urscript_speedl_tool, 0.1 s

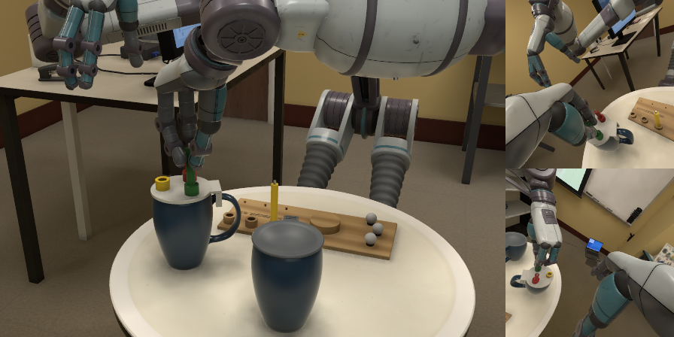R -219 194 846, 0 100 0, -38 0 -93, 119, tips 21 -13 152, 30 130 154, 6 130 155. L -82 284 711, -3 100 8, 66 8 -74, 0, tips 21 -49 153, 34 -70 155, 9 -69 154. Camera 474, 0 40 92, 100 -1 0

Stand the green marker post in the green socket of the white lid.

speedl(in_tool([0.001, 0.000, 0.000, 0.00, 0.00, 0.00]), a=5) # right
rq_move(0) # right
set_thumb([0.000, 0.000, 0.000]) # right
set_index([0.000, 0.000, 0.000]) # right
set_middle([0.000, 0.000, 0.000]) # right
speedl(in_tool([-0.004, 0.004, 0.009, 0.00, 0.00, 0.00]), a=5) # left
rq_move(255) # left
set_thumb([0.000, 0.000, 0.000]) # left
set_index([0.000, 0.000, 0.000]) # left
set_middle([0.000, 0.000, 0.000]) # left
